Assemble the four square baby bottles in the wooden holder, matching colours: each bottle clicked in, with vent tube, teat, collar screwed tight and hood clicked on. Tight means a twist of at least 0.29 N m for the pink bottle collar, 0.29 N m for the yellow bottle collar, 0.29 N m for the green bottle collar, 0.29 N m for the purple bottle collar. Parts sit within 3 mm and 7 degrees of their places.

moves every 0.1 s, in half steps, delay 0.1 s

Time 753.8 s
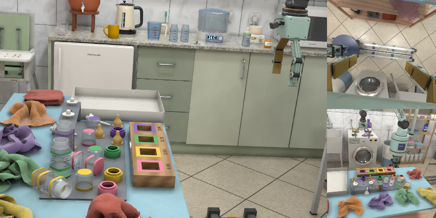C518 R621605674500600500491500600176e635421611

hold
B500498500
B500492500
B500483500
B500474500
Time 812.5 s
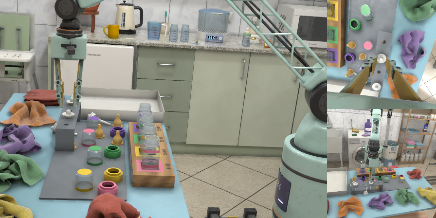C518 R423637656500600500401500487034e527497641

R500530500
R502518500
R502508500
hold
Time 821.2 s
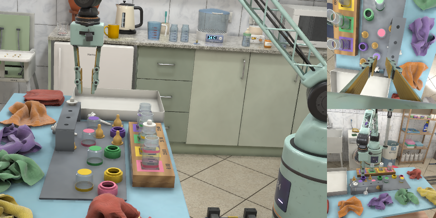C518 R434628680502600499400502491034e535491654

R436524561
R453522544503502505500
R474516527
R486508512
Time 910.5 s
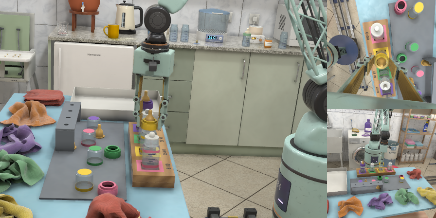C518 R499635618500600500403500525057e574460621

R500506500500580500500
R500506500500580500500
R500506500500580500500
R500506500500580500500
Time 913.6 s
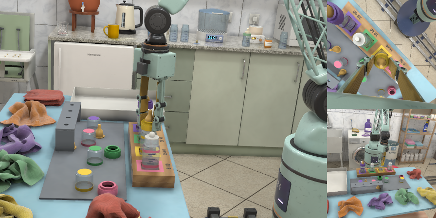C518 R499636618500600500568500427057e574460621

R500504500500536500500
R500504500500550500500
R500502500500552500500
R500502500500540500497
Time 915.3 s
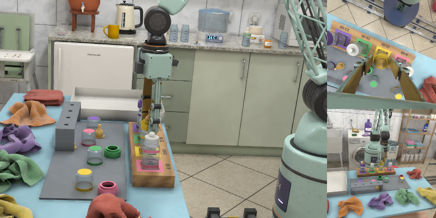C518 R499637618500600500535500406068e573460621

R500500500500442500500
R500500500500428500500
R500500500500420500500
R500500500500418500500
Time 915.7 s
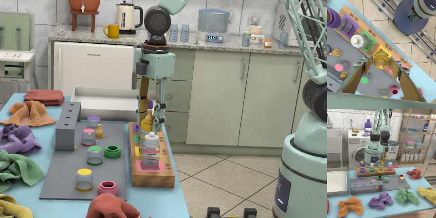C518 R499637618500600500568500427068e573460621

R500500500500420500500
R500500500500420500500
R500500500500420500500
R500500500500420500500
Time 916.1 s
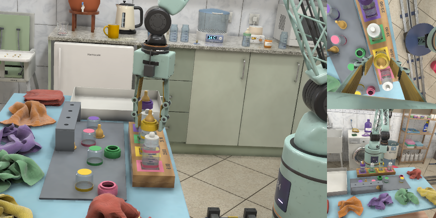C518 R499637618500600500598500481068e573460621

R500500500500420500500
R500500500500420500500
R500500500500424500500
R500500500500432500500
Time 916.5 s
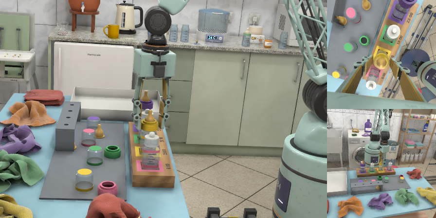C518 R499637618500600500591500541068e573460621

R500500500500454500500
R500500500500480500500
hold
hold
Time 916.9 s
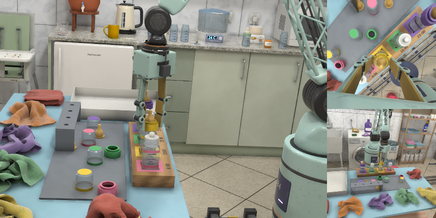C518 R499637618500600500571500571068e573460621

R500500500500500500487
hold
hold
hold
hold
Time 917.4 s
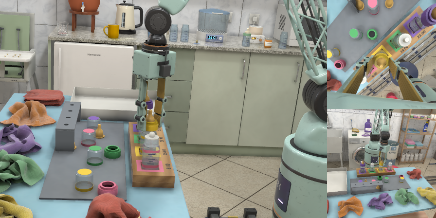C518 R499637618500600500571500571059e573460621

hold
R500500500500500500495
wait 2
R500500500500516500500
R500500500500530500500
R500500500500524500500
hold
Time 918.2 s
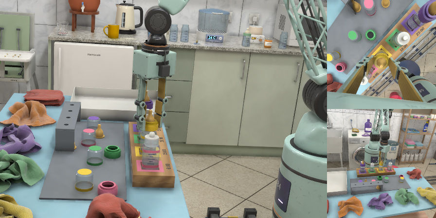C518 R499637618500600500577500563059e573460621

hold
R500500500500518500500
R500500500500532500500
R500500500500524500500
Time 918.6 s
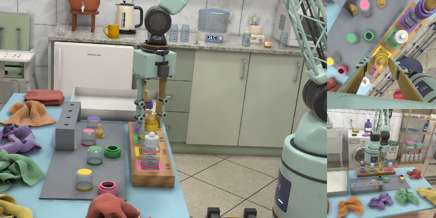C518 R499637618500600500582500557058e573460621

hold
hold
R500500502500516500500
R500500502500530500500
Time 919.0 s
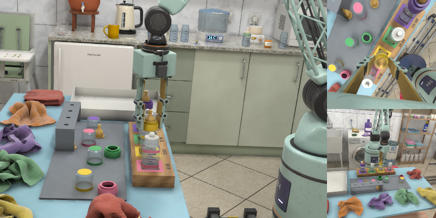C518 R499637618500600500588500548057e573460621

R500500500500524500500
hold
hold
R500500500500504500514
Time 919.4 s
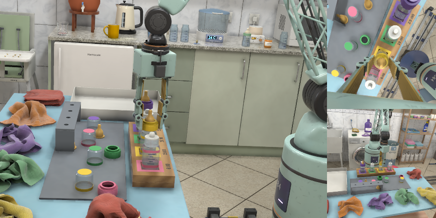C518 R499637618500600500593500537058e573460621

hold
hold
hold
hold
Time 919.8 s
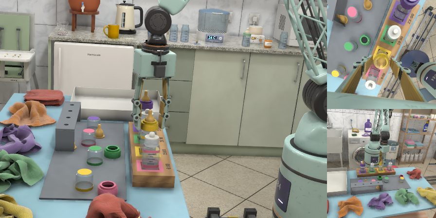C518 R499637618500600500593500536072e573460621

hold
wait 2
R500488500
R500474500
R499456502
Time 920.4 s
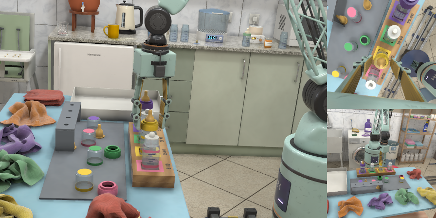C518 R499636618500600500593500536072e574460621

R492446508500500500478
R476454526500498498500
R455472546500494498500
R439496562500492498500
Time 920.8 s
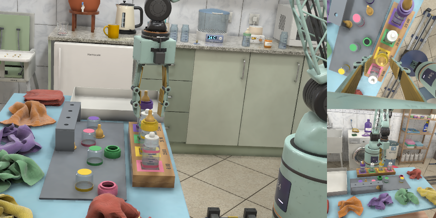C518 R497625621499600500593501536065e580457623

R432510570500490500500
R429524571500490502500
R430528570502490501500
R432532570502490501500
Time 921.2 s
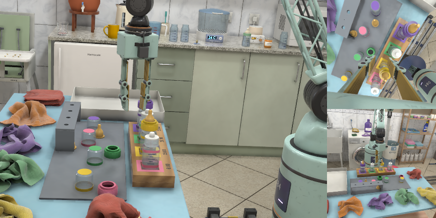C518 R482626635501600498590500543050e569463630

R432538570503490503500
R434540569503490503500
R433542565503490503500
R435548565503490503500
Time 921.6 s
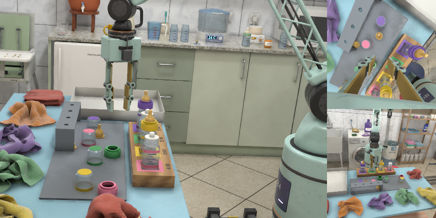C518 R468634650501600498587500549050e555472638

R439552564503490503500
R446554556503490505500
R454552546503492505500
R470542530
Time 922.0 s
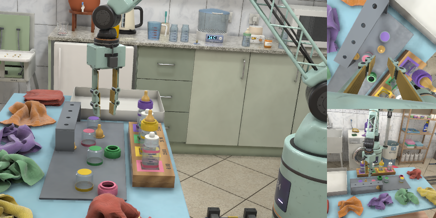C518 R455644663502600498583499556050e542483646

R485530514503498503500
R495514505
hold
hold
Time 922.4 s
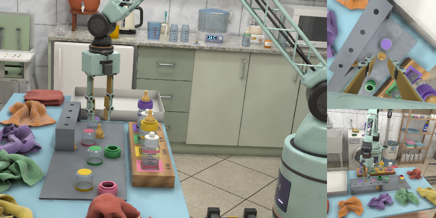C518 R450651667501600499582500558050e536488649

hold
R502510500
R504520499
R503536497
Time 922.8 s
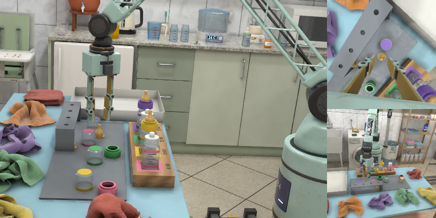C518 R450651667500600500582500558050e536488649

R503548497
R502552500
R500544502
R500530500
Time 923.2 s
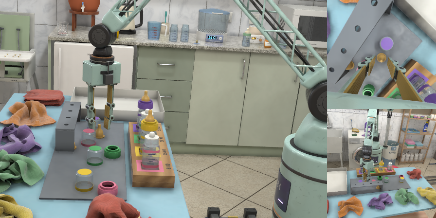C518 R451661667500600500582500558050e532493649

R500520500
R500508500
hold
hold
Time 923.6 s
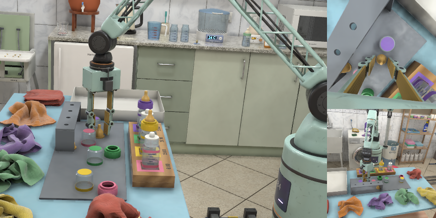C518 R451666667500600500582500558050e530495650

R500500500500500502480
hold
hold
hold
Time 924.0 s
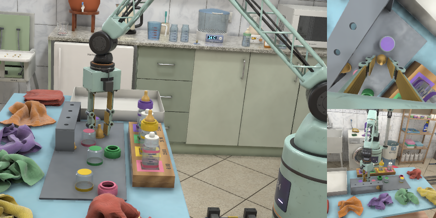C518 R451666667499600500582501558043e530495650

hold
hold
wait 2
R500486500
R501470498
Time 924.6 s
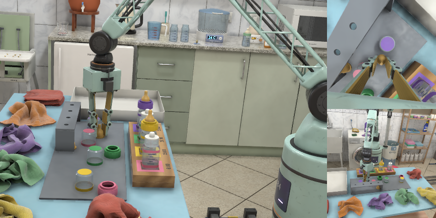C518 R451666667499600500582501558032e530495650

R509446487500492500500
R518430473500484498500
R529422456500474498500
R536428444500466498500
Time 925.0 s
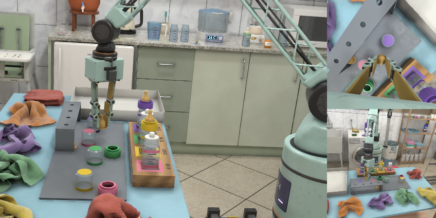C518 R454653663499600500577501564032e537488647

R540438437500464498500
R544442434500464498500
R547448429500462498500
R548452427500462498500
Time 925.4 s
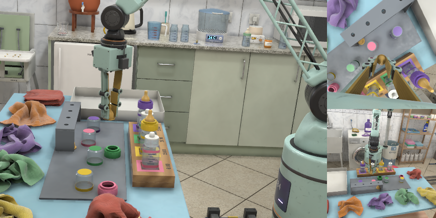C518 R463639649498600500556501583032e549476638

R548456425499462496500
R550460424497462497500
R551464422497462497500
R553466421497462497500
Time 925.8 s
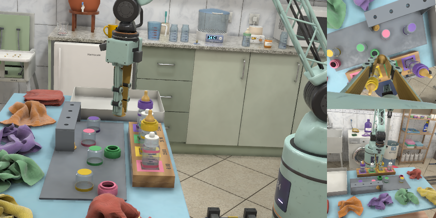C518 R474630633498600501530500595032e561467629

R553468419499462496500
R553472421497462497500
R553476419497462497500
R553480419497464497500
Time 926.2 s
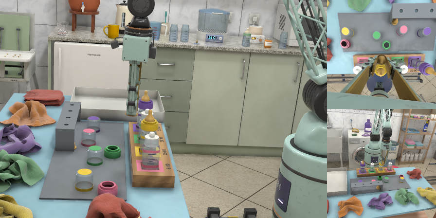C518 R485623616498600501502499600032e573461621

R554486415497464497500
R552492418497462497500
R552506424497466497500
R544516434497474497500
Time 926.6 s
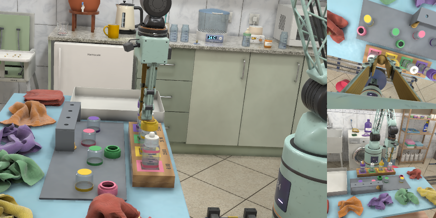C518 R496621598498600501474499597032e583456614

R529526456497484497500
R513526478
R504518493
R501506498496500499500
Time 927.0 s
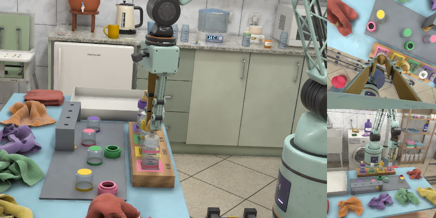C518 R502626590499600501465499594032e583456609

hold
hold
R498506500
R498514500
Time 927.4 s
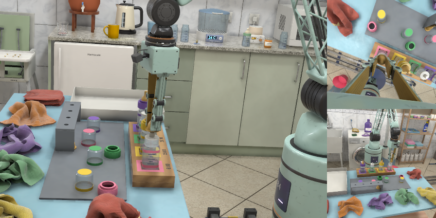C518 R502626590499600499465501594032e583457609

R498522500
R500524500
R500522500
R500516500
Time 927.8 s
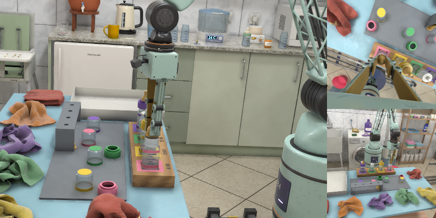C518 R502631590500600499465501594032e580458609

hold
R500502500500500500497
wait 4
R500502500500500500510
hold
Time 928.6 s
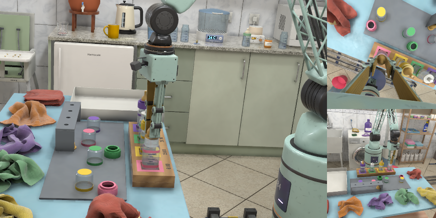C518 R502632590500600499465501594032e578459608

hold
hold
hold
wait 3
R500488502
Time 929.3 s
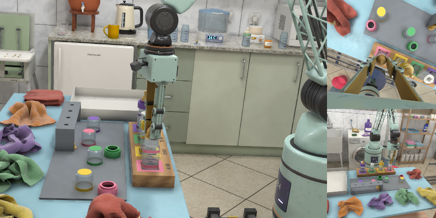C518 R502632590500600499465501594042e578459608

R500472500
R500448498
R495434495500500500534
R486442483
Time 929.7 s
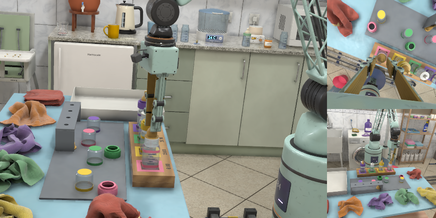C518 R502624590499600499465501594042e583457609

R472464468501498498500
R455502449501496498500
R446530439
R441554436500498500500
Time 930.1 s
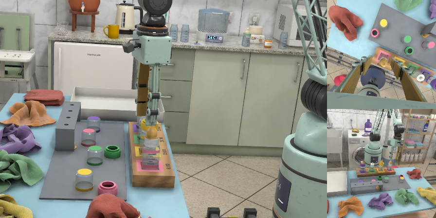C518 R494619582500600500463500593076e583457607

R444564439498496500500
R449572442499496502500
R452576446
R454578447497496505500
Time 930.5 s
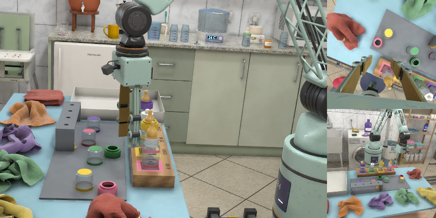C518 R483633569501600501461500592076e566467597

R455580451
R463578457497496503500
R469572466
R483556479
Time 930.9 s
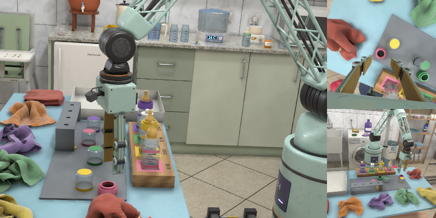C518 R474649559502600501459500591076e551479588

R491536490
R497516497
hold
hold
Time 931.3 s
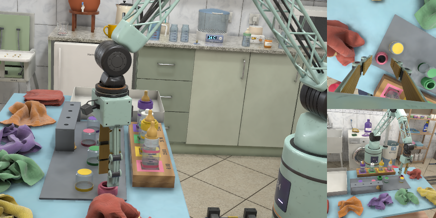C518 R472656557501600500458500591076e546484585

R500500500
R500502500
R500510500
R500522502
